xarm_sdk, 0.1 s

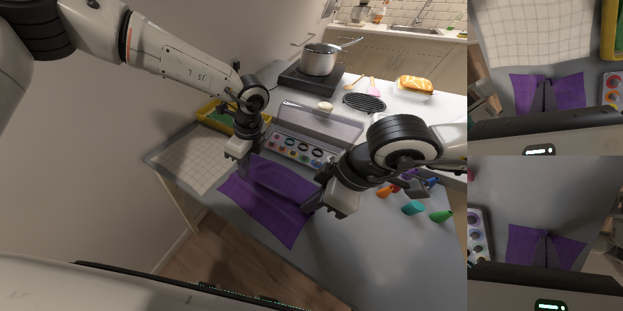R 357 -149 20, 6 13 -99, -92 40 0, 3. L 441 33 18, 0 0 -100, 92 -40 0, 2. Base. Head 10 48. Camera 148 14 424, 66 12 -74, 17 -98 0
right.set_servo_cartesian([356.9, -148.5, 19.6, 179.9, 8.2, -113.5])
right.set_gripper_position(17)
left.set_servo_cartesian([441.2, 33.5, 18.1, -179.9, -0.2, 66.3])
left.set_gripper_position(15)
base.move(0.0, 0.0, 0.0)
head.move(10.0, 48.0)

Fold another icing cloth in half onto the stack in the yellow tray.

right.set_servo_cartesian([356.9, -148.4, 32.7, 180.2, 7.8, -113.5])
right.set_gripper_position(0)
left.set_servo_cartesian([441.2, 33.5, 32.1, -179.9, -0.2, 66.3])
left.set_gripper_position(20)
